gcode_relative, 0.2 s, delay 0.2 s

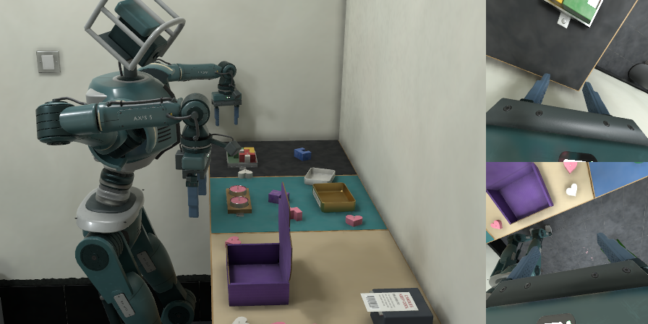R 291 -497 301, 0 0 -100, 0 -100 0, 110. L 223 705 102, 0 0 -100, -94 -34 0, 64. Base. Camera 511 -1891 929, -8 93 -36, 100 9 0

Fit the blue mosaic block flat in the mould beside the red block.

T2 G91 G1 X51.7 Y-18.4 Z0.9 A0.0 B-2.2 C18.9 S67.1
